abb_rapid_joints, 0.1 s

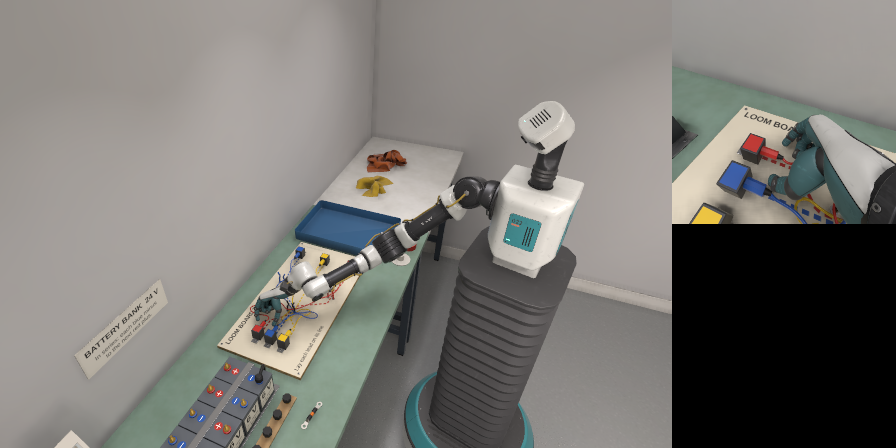R joints 24 38 48 12 -38 75, 511 -662 45, 47 11 -88, 22 -97 0, 31, tips 15 15 124, 15 79 125, 6 43 74, -10 40 65, -22 39 59. Torso joints 446. Base. Camera 1191 150 1200, -65 -48 -58, -59 81 -1
MoveAbsJ [23.9,38.4,48.3,12.0,-38.2,74.9], vmax, fine, tool0;
g_MoveTo 30.9;
Set_thumb [14.7,15.3,124.1];
Set_index [15.1,79.1,125.4];
Set_middle [6.4,43.3,74.0];
Set_ring [-10.3,40.3,65.3];
Set_little [-21.6,38.9,59.0];
Set_torso [446.4];
Set_base [0.0,0.0,0.0];

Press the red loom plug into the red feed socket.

MoveAbsJ [23.5,38.7,49.4,12.1,-38.9,75.2], vmax, fine, tool0;
g_MoveTo 29.4;
Set_thumb [14.7,16.2,124.1];
Set_index [15.3,78.3,125.4];
Set_middle [6.4,43.4,74.7];
Set_ring [-10.3,39.9,65.5];
Set_little [-21.4,38.9,59.6];
